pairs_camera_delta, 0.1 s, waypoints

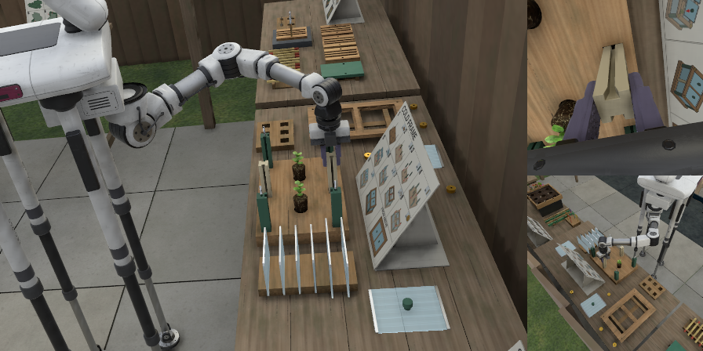R 198 -42 1639, 12 82 56, 99 -9 -9, 28. Base. Camera 1058, -11 -82 -56

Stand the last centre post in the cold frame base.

position x=+1 y=+10 z=+7 rotation rx=-0.1 ry=-0.1 rz=+0.3 grip=-28 | base forward=+0 left=+0 turn_left=+0.0
